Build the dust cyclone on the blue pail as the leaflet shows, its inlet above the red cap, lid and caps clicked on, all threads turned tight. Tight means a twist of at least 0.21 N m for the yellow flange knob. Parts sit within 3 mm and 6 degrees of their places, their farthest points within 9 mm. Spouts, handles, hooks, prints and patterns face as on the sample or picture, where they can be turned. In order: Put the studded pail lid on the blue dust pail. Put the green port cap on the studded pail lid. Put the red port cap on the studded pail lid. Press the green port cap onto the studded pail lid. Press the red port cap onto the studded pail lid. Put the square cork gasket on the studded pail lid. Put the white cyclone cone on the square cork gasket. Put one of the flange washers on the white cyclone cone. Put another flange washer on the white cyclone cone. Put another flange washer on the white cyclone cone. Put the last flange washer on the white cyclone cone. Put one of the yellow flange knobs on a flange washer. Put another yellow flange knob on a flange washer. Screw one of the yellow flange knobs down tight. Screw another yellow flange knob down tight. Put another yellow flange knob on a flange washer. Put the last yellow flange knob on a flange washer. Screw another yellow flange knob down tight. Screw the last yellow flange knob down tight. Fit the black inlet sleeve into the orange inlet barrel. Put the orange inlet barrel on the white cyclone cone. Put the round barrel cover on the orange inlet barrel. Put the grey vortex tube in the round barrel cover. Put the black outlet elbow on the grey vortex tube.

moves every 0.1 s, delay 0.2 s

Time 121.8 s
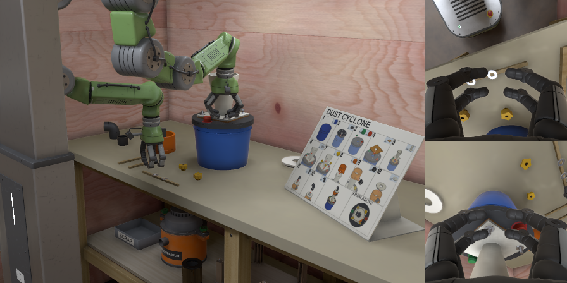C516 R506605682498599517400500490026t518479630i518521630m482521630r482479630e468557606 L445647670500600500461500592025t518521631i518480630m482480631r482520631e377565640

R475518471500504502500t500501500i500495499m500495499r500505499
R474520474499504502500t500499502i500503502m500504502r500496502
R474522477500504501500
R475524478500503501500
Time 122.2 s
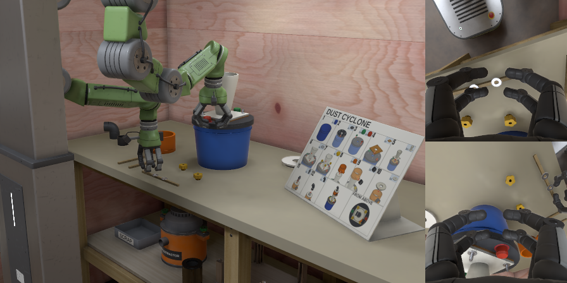C516 R497612671497598517400498495022t518479630i518517629m482517629r482483629e462562596 L444648668500600500461500592025t518521631i518480630m482480631r482520631e376565640

R477524481500502501500
R485519487500502500500
R492514493
R497508497
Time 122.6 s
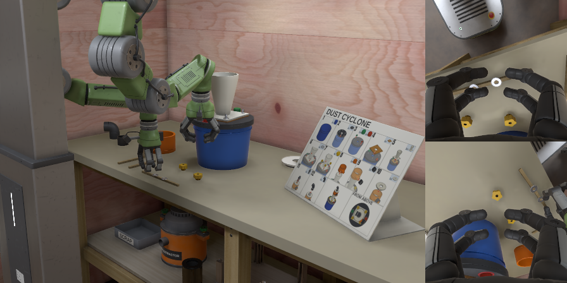C516 R486623662498598517400498500025t518479631i518520630m482521630r482479630e453568583 L444648668500600500461500592025t518521631i518480630m482480631r482520631e376565640

hold
hold
hold
L500503500
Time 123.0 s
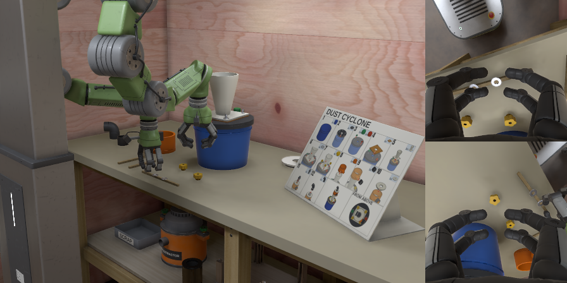C516 R485625662498599517400498501025t518479631i518520630m482521630r482479630e453569582 L444648668500600500461500592025t518521631i518480630m482480631r482520631e376565640

L500506500
L500510499
L499512499
L499510499
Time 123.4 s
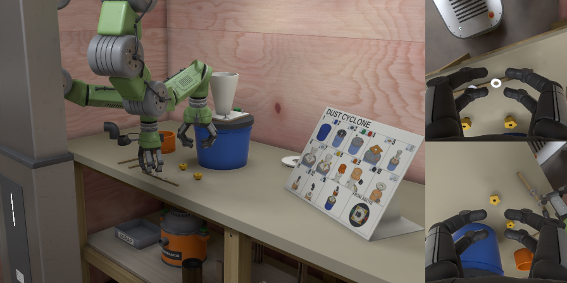C516 R485625662498598517400498501025t518479631i518520630m482521630r482479630e453569582 L445651668500600500461500592025t518521631i518480630m482480631r482520631e377566640

L500507500
L499504499
hold
Lm500499500
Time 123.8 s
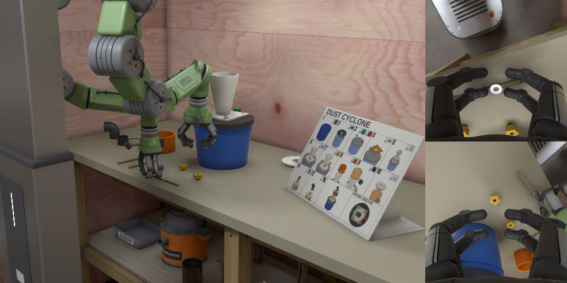C516 R485625662498598517400498501025t518479631i518520630m482521630r482479630e453569582 L445654668500600500461500592025t518521631i518480630m482480630r482520630e377567641

Lt500496499i500502500m500502500r500498500
Lt500494499i500504500m500505500r500495500
Lt500495500i500504500
Lt500497500i500504500m500504500r500496500
Lt500501500i500501500m500500501r500499500
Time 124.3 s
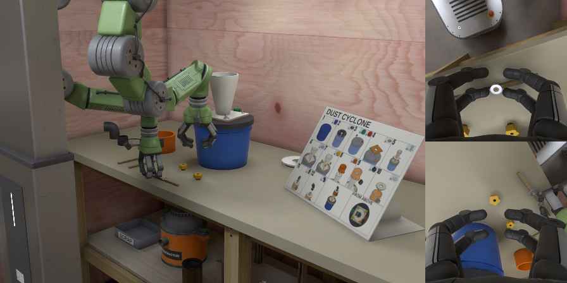C516 R485625662498598517400497501025t518479631i518520630m482521630r482479630e453569582 L445655668500600500461500592017t518516630i518483630m482484630r482517630e377567640

Lt500499499i500505498m500505498r500495498
hold
Lt500498499i500505498m500506498r500494498
Lt500498499i500504499
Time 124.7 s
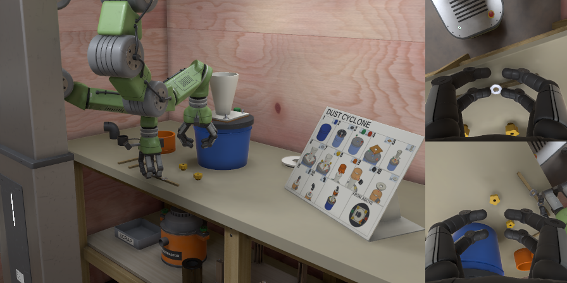C516 R485625662498598517400497501025t518479631i518520630m482521630r482479630e453569582 L445655668500600500461500592012t518515630i518487629m482485630r482516630e377567640

Lt500498499i500503499m500508497r500493497
Lt500498499i500503499m500508496r500492496
Lt500498499i500503499m500509496r500491496
Lt500498499i500503498m500510495r500490495
hold
Lt500502503i500494504m500502501r500498501
Lr500497500
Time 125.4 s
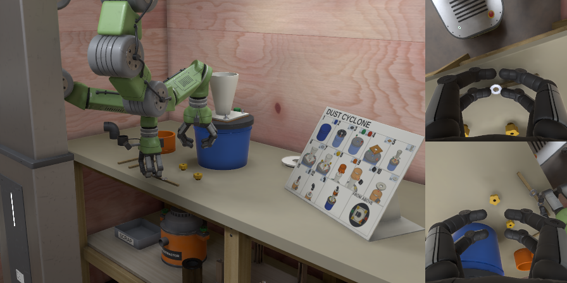C516 R485625662498598517400497501025t518479631i518520630m482521630r482479630e453569582 L445654668500600500461500592002t518511628i518493626m482485630r482516630e377567640

hold
Lm500503500
L499497500i500499500r500496499
L499493500m500504499
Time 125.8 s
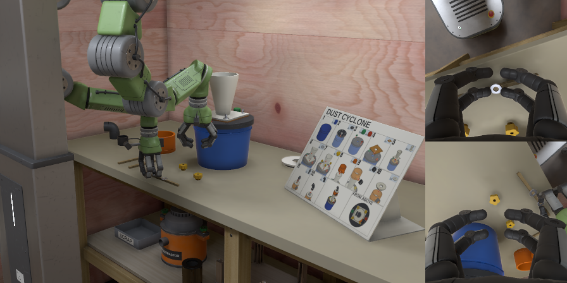C516 R485625662498598517400498501025t518479631i518520630m482521630r482479630e453569582 L445654668500600500461500592010t518513631i518487631m482485631r482515631e377567640

L500486499r500496499
L500482500r500496499
L503483505m500505498
R498499499 L505488512501499500500r500495498
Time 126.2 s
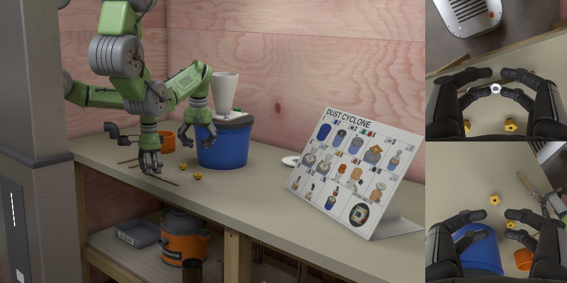C516 R486625662498599517400497501025t518479631i518520630m482521630r482479630e453569582 L445650669500600500461500592011t518513631i518487631m482485632r482515632e376566640

R495501499500502500500 L509488525501497501500m500505497
R491504499499506501500 L510486537500495501500r500494497
R483508497497510501500 L511482546499494501500m500506497
R474512496495515501500 L511480549500493501500m500506497
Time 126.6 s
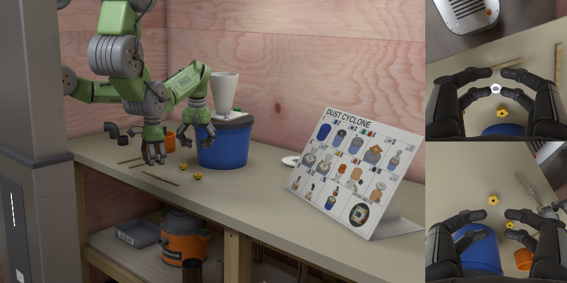C516 R484625662498599517400497503025t518479631i518520630m482521630r482479630e453569582 L448644677499600500458499591011t518513631i518487631m482485632r482515632e380565642

R464516494494520502500 L510481547500493500500m500506496r500494496
R458519494493523502500 L509483541501494499500r500493496
R457523493493524501500 L507487529m500507496
R460526494494524501500 L504492517501499499500m500507496r500493496
